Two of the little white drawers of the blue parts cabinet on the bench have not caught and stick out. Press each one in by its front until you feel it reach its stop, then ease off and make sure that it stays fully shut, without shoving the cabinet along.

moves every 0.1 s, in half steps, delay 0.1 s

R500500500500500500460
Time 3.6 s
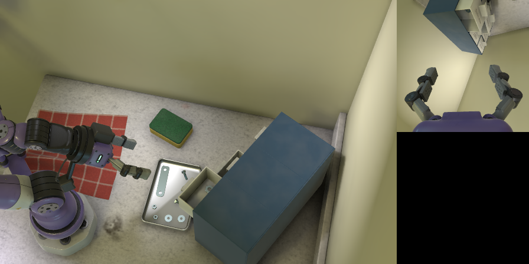C562 R466762372578562505463539584082

R504506502492494503460
R513516505479484508460
R521528509464472511500
R528538515453462514500
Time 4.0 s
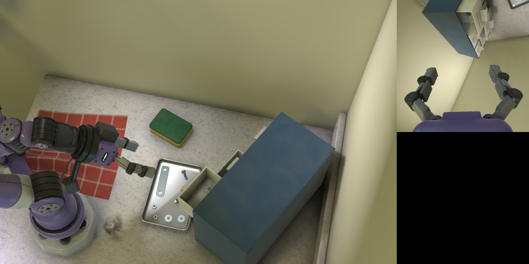C562 R468765373575566505455547576080

R527544517450458516460
R524546517448456517460
R523546515448454517460
R520544515448452517460
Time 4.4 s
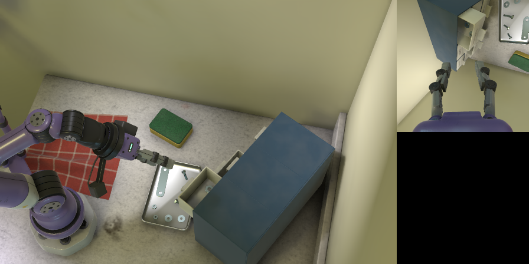C562 R474775376565576500429561535038

R518544514448452517469
R515544514451452518500
R514544512452450519500
R513542511452450519500
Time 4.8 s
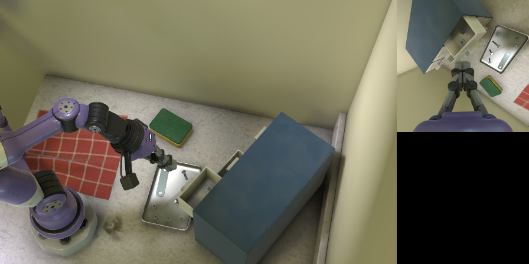C562 R477785379556583492418554483000

R513542511452450519500
R511542509453448521500
R511542505455448520500
R511542502456450521500
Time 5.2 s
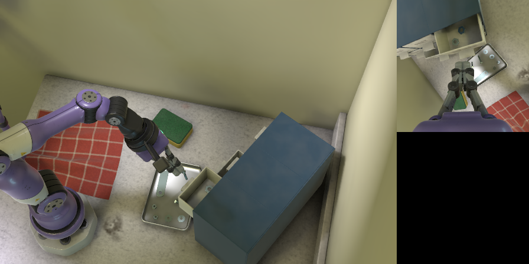C562 R480794381548586481427527437000

R513536498462458519500
R514524492475472513500
R511512492487484506500
hold
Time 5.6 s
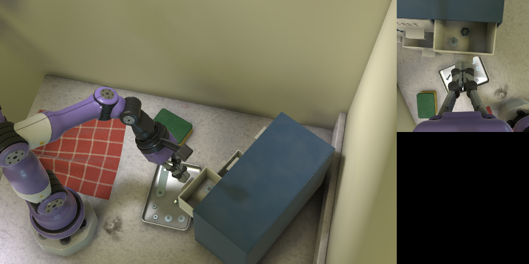C562 R483801380544586473446501416000

R500500500
hold
hold
R503502498
R507502495
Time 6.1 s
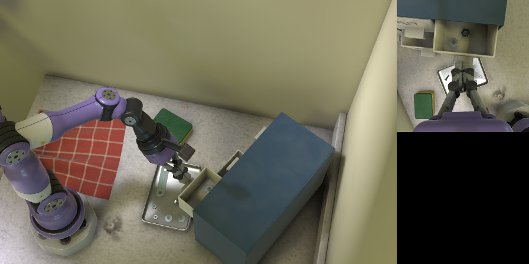C562 R484801380544586473447500415000

R508502494
R508502494
R507502493
R507500493
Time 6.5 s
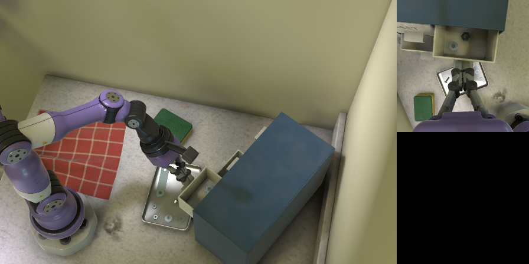C562 R485802379544586473447500415000

R508500494
R510500493
R509500491
R507500493
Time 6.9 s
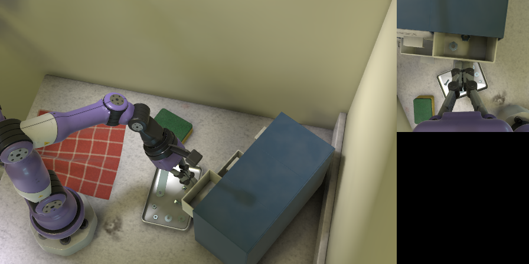C562 R487802377544586473447500415000

R507500493
R510500493
R510500493
R507500493
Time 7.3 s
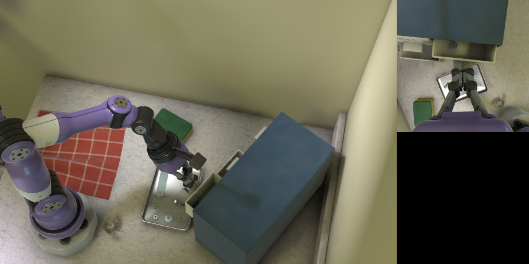C562 R489802376544586473447500415000

R507500493
R508500494
R508500494
R509500491
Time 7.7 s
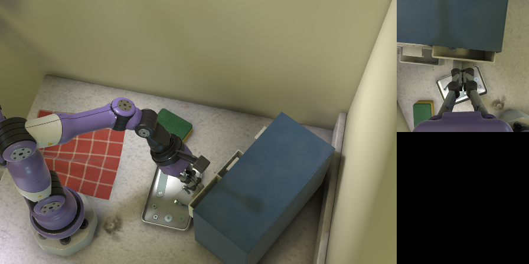C562 R491802374544586473447500415000

R509500491
R507500493
R507500495
R505500497
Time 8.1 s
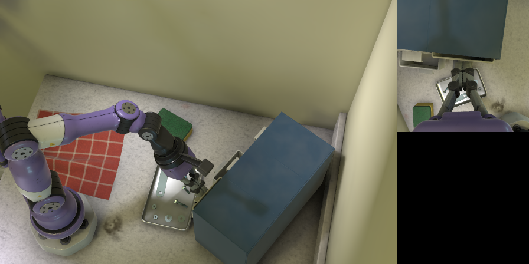C562 R492802372544586473447500415000

R505500497
hold
R502500499
R503500498
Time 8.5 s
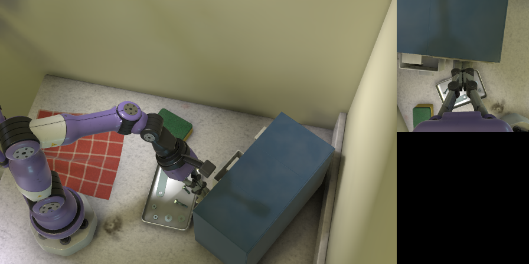C562 R493802372544586473447500415000

hold
R502498499
R502498499
R503500498
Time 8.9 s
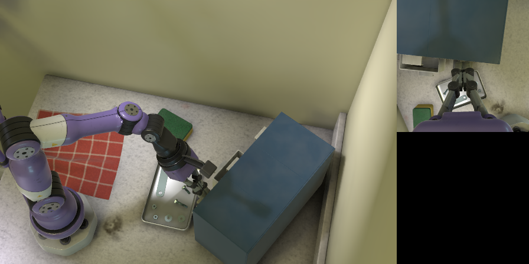C562 R494802372544586473447500415000

hold
R503500498
R505500497
hold
R500500500
